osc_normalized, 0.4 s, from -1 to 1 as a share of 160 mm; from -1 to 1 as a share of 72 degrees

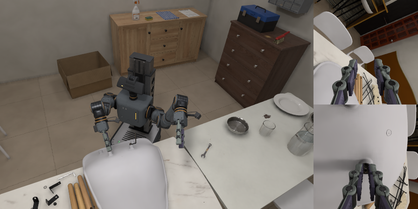R 629 125 147, 50 53 -69, 65 30 70, 9. L 599 495 343, 93 27 -25, 33 -33 88, 30. Camera 1198 553 1091, -71 -22 -67, -35 94 6

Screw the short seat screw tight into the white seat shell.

[0.004, -0.004, -0.003, 0.333, 0.346, -0.450, 0.88, 0.000, 0.000, 0.000, 0.000, 0.000, 0.000, 0.43]
